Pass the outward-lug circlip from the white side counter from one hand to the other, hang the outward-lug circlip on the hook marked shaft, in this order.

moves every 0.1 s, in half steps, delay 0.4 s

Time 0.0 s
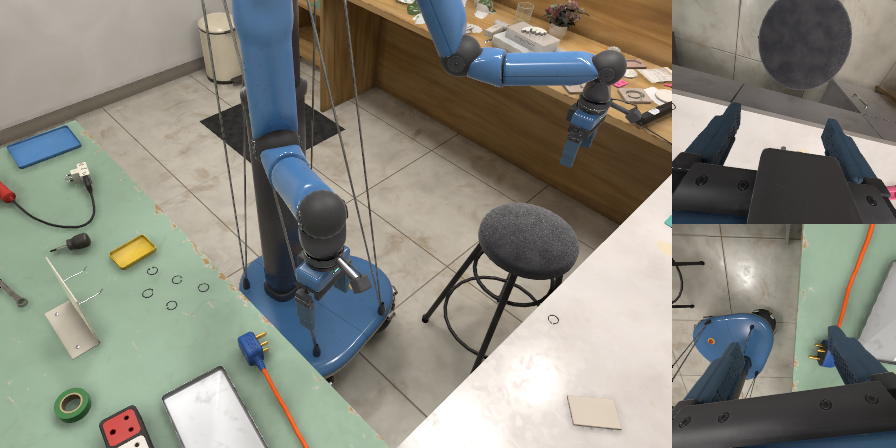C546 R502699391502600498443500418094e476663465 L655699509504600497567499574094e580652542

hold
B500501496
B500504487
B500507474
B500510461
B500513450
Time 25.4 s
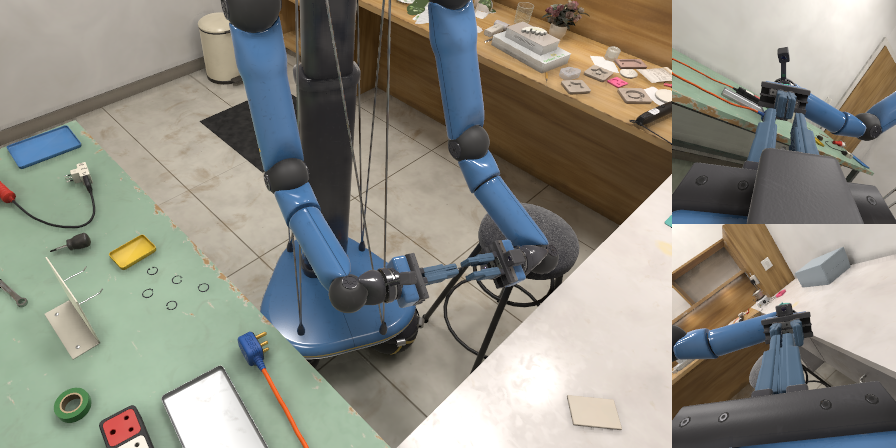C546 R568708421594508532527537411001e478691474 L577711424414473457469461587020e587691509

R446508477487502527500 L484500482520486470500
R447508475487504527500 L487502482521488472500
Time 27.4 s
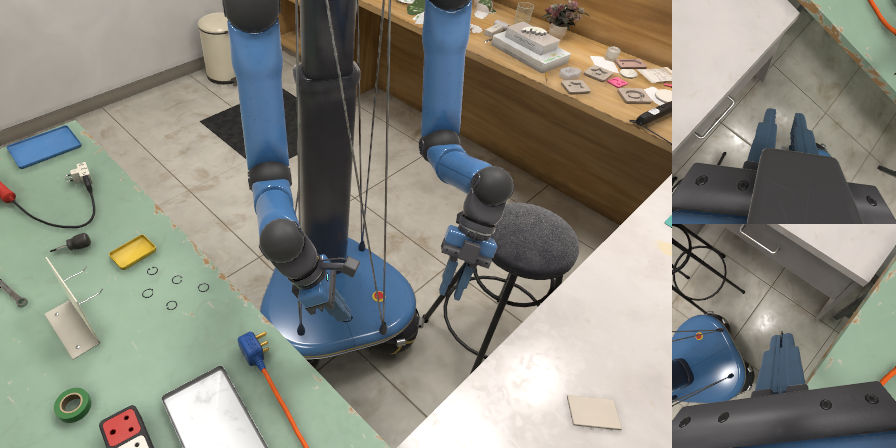C546 R509715395544590494496495400001e469692472 L564711408478587455404490526020e569693507

R495498496 L500498500
hold
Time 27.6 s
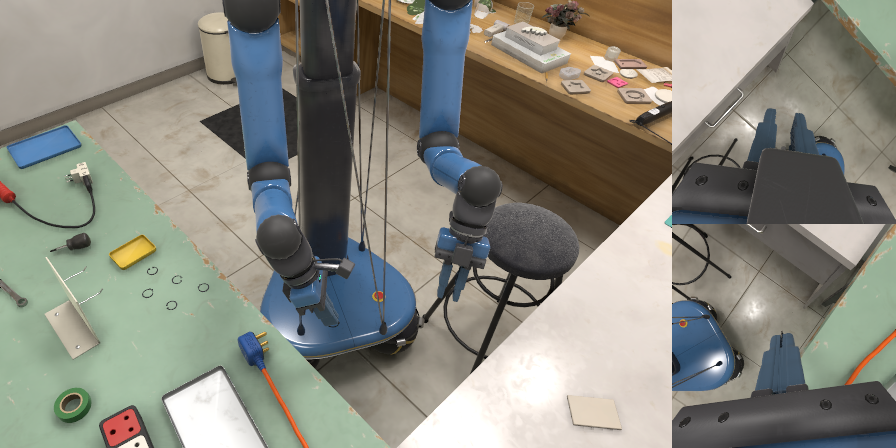C546 R503715393536593489495490401001e469692472 L563711407489591461402497522020e567691502

hold
R501500502
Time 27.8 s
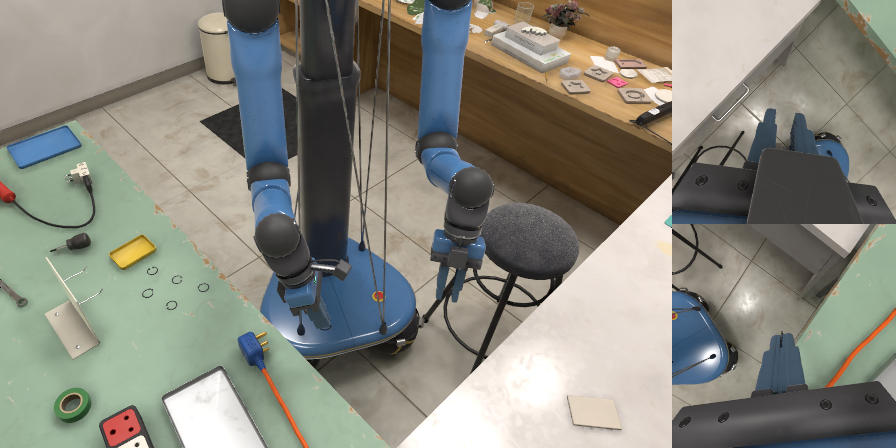C546 R501715392533594488496488401001e469692472 L562711406493593463402500520020e566691501

hold
hold
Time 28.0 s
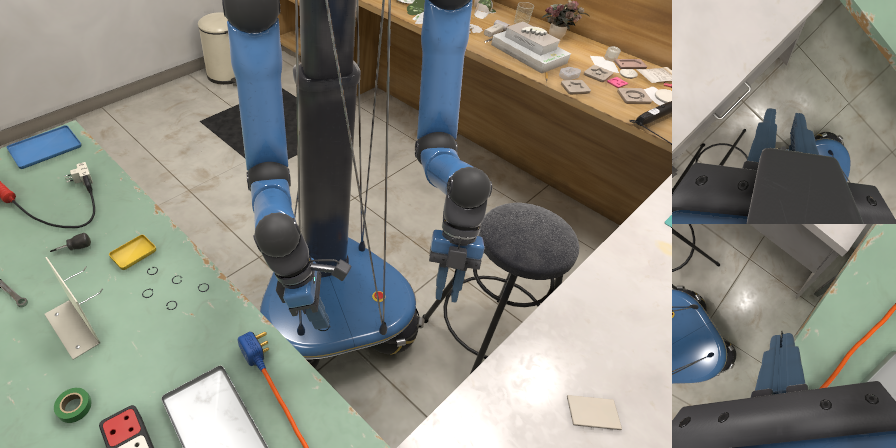C546 R501715392533594487496488401001e469692472 L563711406493593463402500520020e566690500

R501500502
hold
R500500500
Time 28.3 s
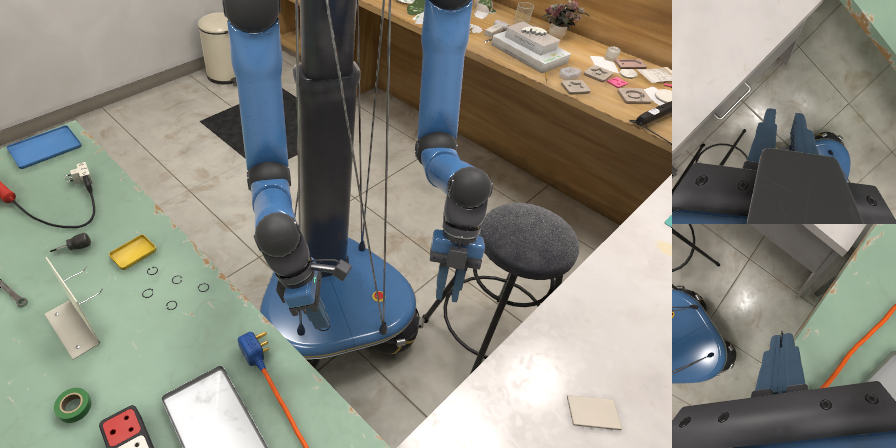C546 R501715392533594487496488401001e469692472 L562711406493593463402500520020e566690500

hold
R500500500
B500500499
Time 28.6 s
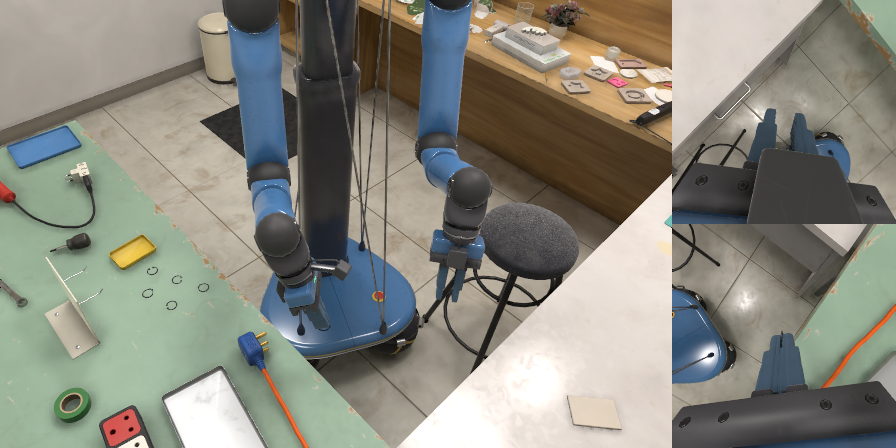C546 R501715392533594487496488401001e469692472 L563711406493593463402500520020e566690500

B500499494
B500498484
B501498473
B501497462
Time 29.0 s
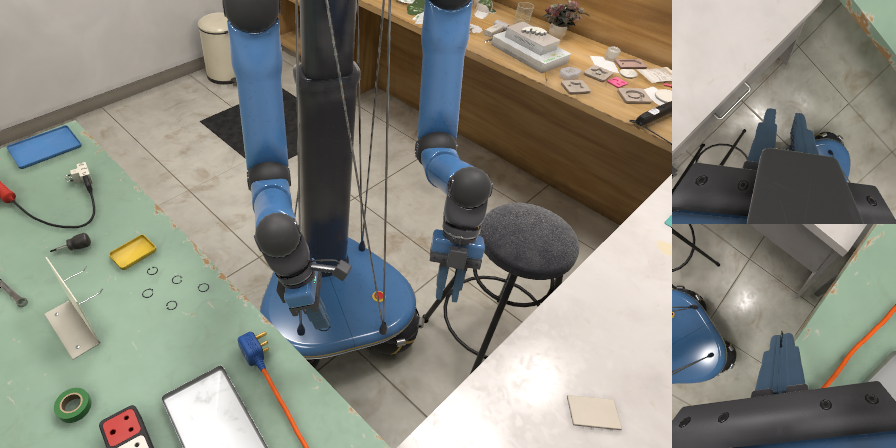C546 R501715392533594487496488401001e469692472 L562711406493593463402500520020e566690500

B501495452
B501494444
